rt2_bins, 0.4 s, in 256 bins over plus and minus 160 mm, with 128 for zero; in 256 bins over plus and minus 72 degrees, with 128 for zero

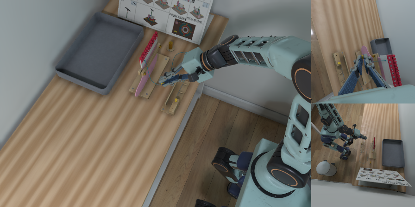R 484 -142 936, 66 24 -71, 73 1 68, 8. Base. Camera 262 346 1825, 22 -39 -89, -90 -44 -3

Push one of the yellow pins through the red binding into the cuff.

0 140 121 132 128 100 122 255 128 128 128
